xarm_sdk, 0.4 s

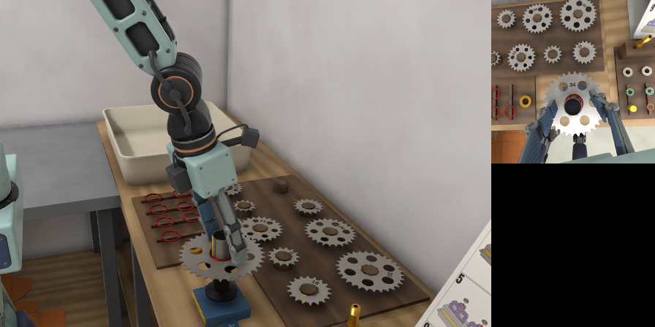R 404 -131 141, 27 4 -96, 19 -98 1, 73. Base. Camera 171 -753 574, 36 84 -41, 93 -38 3
arm.set_servo_cartesian([404.0, -131.3, 141.0, 179.2, -15.6, 11.1])
arm.set_gripper_position(449)
base.move(0.0, 0.0, 0.0)

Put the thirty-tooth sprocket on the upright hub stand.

arm.set_servo_cartesian([403.9, -131.2, 140.9, 179.2, -15.6, 11.2])
arm.set_gripper_position(820)
base.move(0.0, -0.1, 0.0)
